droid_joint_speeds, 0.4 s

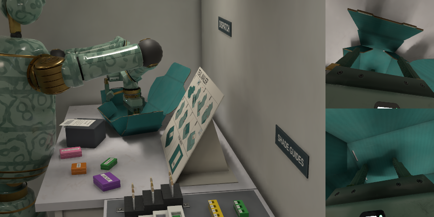R joints 112 30 -119 105 -107 77 -108, 476 -138 15, 1 0 -100, 38 92 0, 70. L joints 89 7 -71 73 121 -131 -2, 547 22 94, -1 2 -100, 93 -37 -1, 109. Torso joints 270. Base. Camera -696 -1597 610, 65 71 -27, 73 -68 -3

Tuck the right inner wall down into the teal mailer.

[0.00, 0.00, 0.00, 0.00, 0.00, 0.00, 0.00, 0.36, -0.07, 0.02, 0.02, 0.09, -0.13, 0.08, 0.00, 0.41, 0.000, 0.000, 0.000, 0.000]
